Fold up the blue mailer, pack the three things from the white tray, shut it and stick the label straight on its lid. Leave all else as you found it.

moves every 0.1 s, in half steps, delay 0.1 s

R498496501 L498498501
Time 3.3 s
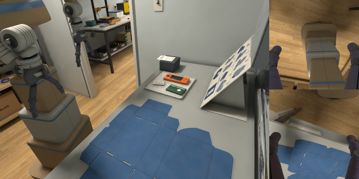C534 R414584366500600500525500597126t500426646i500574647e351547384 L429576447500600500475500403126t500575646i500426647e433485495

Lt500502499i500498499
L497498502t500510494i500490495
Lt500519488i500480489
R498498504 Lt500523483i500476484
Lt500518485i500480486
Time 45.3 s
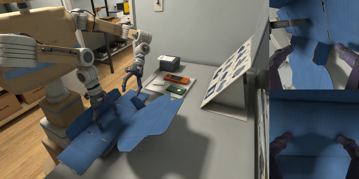C534 R459628383521597488552499586089t500447646i500552646e413533358 L487612412469566432556571543081t500549646i500452646e484561508

hold
L470500547503508501500
L442502593503514501500
L421504603499518498500
Ri500509500 L409506592497518495500
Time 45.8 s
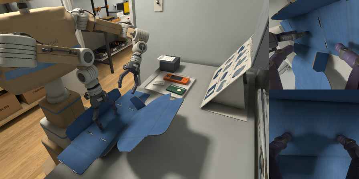C534 R459628383521597488552500586089t500447646i500553646e413534358 L477612427464567435559570539081t500549646i500452646e480561521

L390514585495518492500
L383522570494514490500
L397522519496510493500
L427518465
L478508443e519528451
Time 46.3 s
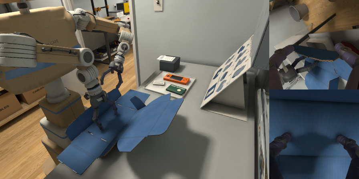C534 R459628383521597488552499586089t500447646i500553646e413534358 L452617436462567436568567530081t500549646i500452646e473563534

L529496449
L560484449
L567480437
L546480427
L520482419
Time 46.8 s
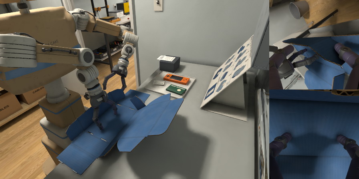C534 R459628383521597488552500586089t500447646i500553646e413534358 L464615421461567436567568530081t500549646i500452646e480565518

Rt500498501 L486488421
L459496427
L443506446
L441512469
Rt500498500 L441516485
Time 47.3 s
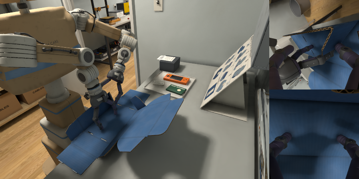C534 R459628383521597487552500586089t500447647i500553646e413534358 L455615405462567437568567530081t500550646i500452646e480570503

Ri500508501 L450520496
L468514501t500499500
L494502501
L525488503t500498501
L554476507
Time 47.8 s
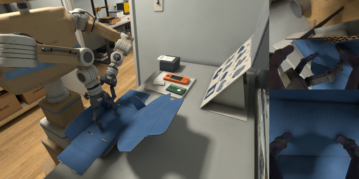C534 R459628383521597488552499586089t500447646i500553647e413534358 L450617405462567436568567530080t500549646i500452646e479572502

L566476523
L562482539t500501500
Rt500498500 L552488553
L545494564
Ri500509500 L539496570
